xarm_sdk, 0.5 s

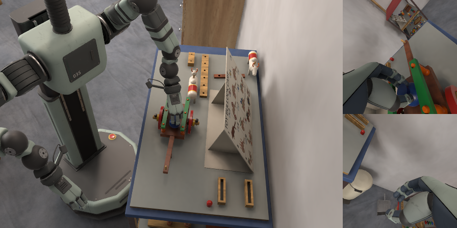R 469 -334 184, 8 0 -100, 99 9 8, 24, tips 13 21 105, 20 57 105, 6 58 105, -8 34 55. L 455 139 132, 8 3 -100, -81 58 -5, 14, tips 13 -23 104, 20 -48 105, 5 -52 105, -8 -35 50. Base. Camera 963 -479 1171, -40 48 -78, 75 66 2
right.set_servo_cartesian([469.1, -333.9, 184.2, 175.3, 0.4, 95.2])
right.set_gripper_position(256)
right.move_thumb(12.6, 20.8, 104.6)
right.move_index(19.5, 57.3, 105.3)
right.move_middle(5.8, 58.1, 105.0)
right.move_ring(-8.5, 33.7, 55.0)
left.set_servo_cartesian([454.6, 139.1, 131.8, -177.3, 3.9, -125.5])
left.set_gripper_position(151)
left.move_thumb(12.8, -22.8, 104.5)
left.move_index(20.4, -48.0, 105.2)
left.move_middle(5.2, -51.6, 105.0)
left.move_ring(-8.1, -35.1, 50.3)
base.move(0.0, 0.0, 0.0)

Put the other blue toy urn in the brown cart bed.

right.set_servo_cartesian([469.5, -333.7, 184.1, 175.2, 0.4, 95.1])
right.move_thumb(12.6, 20.9, 104.6)
right.move_index(19.5, 57.4, 105.2)
right.move_middle(5.7, 58.2, 104.9)
right.move_ring(-8.5, 33.6, 54.9)
left.set_servo_cartesian([454.4, 141.0, 130.3, -177.4, 3.8, -125.5])
left.set_gripper_position(3)
left.move_thumb(13.2, -27.7, 103.6)
left.move_index(19.4, -45.6, 104.8)
left.move_middle(4.9, -47.9, 104.1)
left.move_ring(-8.1, -35.1, 50.2)
base.move(-0.1, -0.1, 0.0)
